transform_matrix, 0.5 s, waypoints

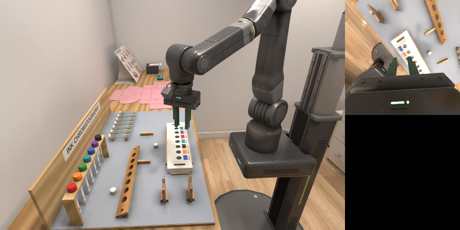R 435 163 186, 0 -1 -100, 88 -47 0, 28. Base. Camera 479 782 539, -2 -89 -46, -100 3 -3
matrix: 0.472 0.882 0.002 0.435 0.881 -0.472 -0.007 0.163 -0.005 0.005 -1.000 0.186; gripper: 0.028
base: 0.000 0.000 0.000

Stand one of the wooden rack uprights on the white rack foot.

matrix: 0.020 1.000 -0.002 0.424 1.000 -0.020 -0.001 0.321 -0.001 -0.002 -1.000 0.125
